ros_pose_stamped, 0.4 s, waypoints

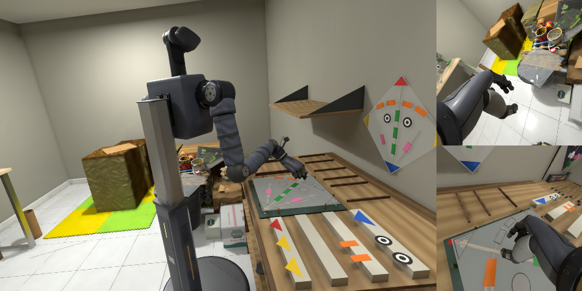R 423 -403 917, 37 -8 -92, -16 -99 2, 17, tips 15 25 125, 15 69 125, 6 44 74, -10 40 66, -21 39 59. L 401 440 1108, 0 0 -100, 0 -100 0, 33, tips 15 -23 125, 24 -71 126, 6 -71 125, -10 -40 66, -21 -39 59. Base. Camera -591 -859 1427, 67 69 -27, 69 -72 -11
right_pose: {position: {x: 0.4235, y: -0.4025, z: 0.9167}, orientation: {x: 0.978, y: -0.075, z: 0.193, w: 0.025}}
right_gripper: {position: 0.0166}
right_thumb: {thumb_x: 0.0148, thumb_y: 0.0247, thumb_z: 0.1248}
right_index: {index_x: 0.0152, index_y: 0.0691, index_z: 0.1255}
right_middle: {middle_x: 0.0059, middle_y: 0.0435, middle_z: 0.0737}
right_ring: {ring_x: -0.0099, ring_y: 0.0399, ring_z: 0.0662}
right_little: {little_x: -0.0211, little_y: 0.0394, little_z: 0.0593}
left_pose: {position: {x: 0.4007, y: 0.4403, z: 1.1084}, orientation: {x: -1.000, y: -0.001, z: 0.000, w: 0.000}}
left_gripper: {position: 0.0326}
left_thumb: {thumb_x: 0.0145, thumb_y: -0.0230, thumb_z: 0.1246}
left_index: {index_x: 0.0238, index_y: -0.0705, index_z: 0.1257}
left_middle: {middle_x: 0.0065, middle_y: -0.0706, middle_z: 0.1253}
left_ring: {ring_x: -0.0097, ring_y: -0.0401, ring_z: 0.0664}
left_little: {little_x: -0.0210, little_y: -0.0394, little_z: 0.0592}
base: {forward: 0.0000, left: 0.0000, turn_left: 0.000}

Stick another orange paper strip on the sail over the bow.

right_pose: {position: {x: 0.3421, y: -0.4710, z: 0.9190}, orientation: {x: 0.909, y: -0.342, z: 0.226, w: -0.071}}
right_gripper: {position: 0.0161}
right_thumb: {thumb_x: 0.0153, thumb_y: 0.0249, thumb_z: 0.1239}
right_index: {index_x: 0.0149, index_y: 0.0690, index_z: 0.1250}
right_middle: {middle_x: 0.0057, middle_y: 0.0437, middle_z: 0.0740}
right_ring: {ring_x: -0.0100, ring_y: 0.0398, ring_z: 0.0662}
right_little: {little_x: -0.0212, little_y: 0.0395, little_z: 0.0591}
left_pose: {position: {x: 0.4001, y: 0.4397, z: 1.1089}, orientation: {x: -1.000, y: -0.001, z: -0.001, w: 0.001}}
left_thumb: {thumb_x: 0.0147, thumb_y: -0.0231, thumb_z: 0.1246}
left_index: {index_x: 0.0239, index_y: -0.0705, index_z: 0.1257}
left_middle: {middle_x: 0.0065, middle_y: -0.0702, middle_z: 0.1254}
left_ring: {ring_x: -0.0098, ring_y: -0.0400, ring_z: 0.0661}
left_little: {little_x: -0.0208, little_y: -0.0393, little_z: 0.0592}
